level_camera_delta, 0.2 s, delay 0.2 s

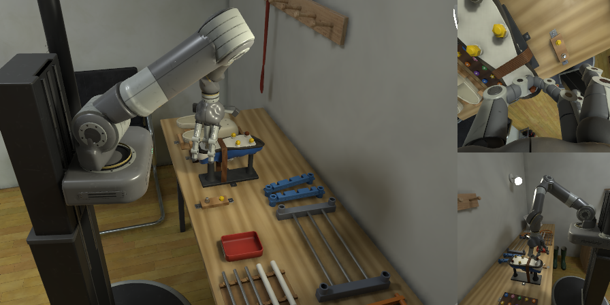R -49 746 1219, 2 100 -1, -29 -1 -96, 0, tips 0 -11 174, 30 96 176, 0 6 174, -30 95 176. Base. Camera 937, 1 54 84, 100 -2 0

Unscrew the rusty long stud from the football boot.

R486499506502504502524t500484502i500522487m500519504r500525485 B500500500
